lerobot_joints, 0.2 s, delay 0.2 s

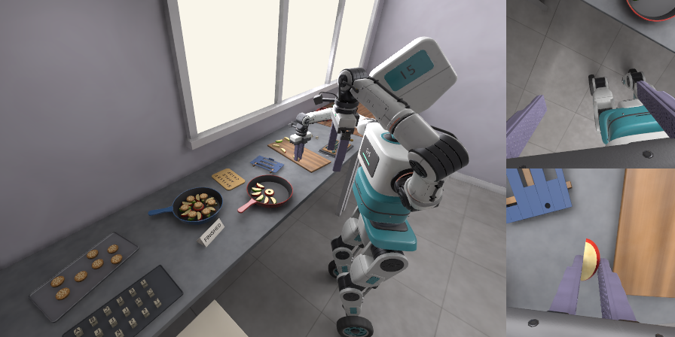R joints 80 76 -79 113 -92 92 87, 396 -373 949, 0 0 -100, -77 -64 0, 22. L joints 154 35 -108 95 143 -107 60, 325 164 1294, 0 0 -100, 0 -100 0, 128. Torso joints 390. Base. Camera 514 879 1718, 11 -82 -57, -99 -13 0
{"right_j1.pos": 79.5, "right_j2.pos": 75.8, "right_j3.pos": -79.2, "right_j4.pos": 113.0, "right_j5.pos": -92.3, "right_j6.pos": 91.6, "right_j7.pos": 87.0, "right_grip.pos": 17, "left_j1.pos": 154.0, "left_j2.pos": 34.5, "left_j3.pos": -107.9, "left_j4.pos": 94.5, "left_j5.pos": 143.1, "left_j6.pos": -106.9, "left_j7.pos": 59.7, "left_grip.pos": 100, "t1.pos": 389.7, "forward.pos": 0.0, "left.pos": 0.0, "turn_left.pos": 0.0}

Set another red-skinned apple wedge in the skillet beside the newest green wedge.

{"right_j1.pos": 79.3, "right_j2.pos": 55.8, "right_j3.pos": -78.2, "right_j4.pos": 110.5, "right_j5.pos": -94.5, "right_j6.pos": 94.6, "right_j7.pos": 96.7, "right_grip.pos": 15, "left_j1.pos": 153.9, "left_j2.pos": 34.6, "left_j3.pos": -107.9, "left_j4.pos": 94.6, "left_j5.pos": 143.1, "left_j6.pos": -106.8, "left_j7.pos": 59.7, "left_grip.pos": 100, "t1.pos": 389.9, "forward.pos": 0.2, "left.pos": 0.1, "turn_left.pos": 0.0}
